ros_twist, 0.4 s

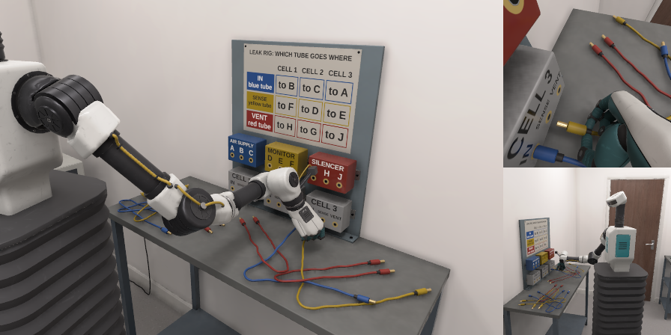R 479 -586 32, 53 14 -84, -36 -86 -37, 0, tips 16 36 106, 19 55 108, 7 45 63, -10 42 56, -22 42 51. Base. Camera -532 -795 636, 87 35 -36, 38 -93 1

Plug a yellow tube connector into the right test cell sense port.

twist: {linear: {x: 0.015, y: -0.003, z: -0.005}, angular: {x: 0.04, y: -0.02, z: -0.15}}
gripper: {position: 0.000}
thumb: {thumb_x: 0.000, thumb_y: 0.000, thumb_z: 0.000}
index: {index_x: 0.000, index_y: 0.000, index_z: 0.000}
middle: {middle_x: 0.000, middle_y: -0.003, middle_z: 0.000}
ring: {ring_x: 0.000, ring_y: 0.000, ring_z: 0.000}
little: {little_x: 0.000, little_y: 0.000, little_z: 0.000}
cmd_vel: {linear: {x: 0.000, y: 0.000}, angular: {z: 0.000}}
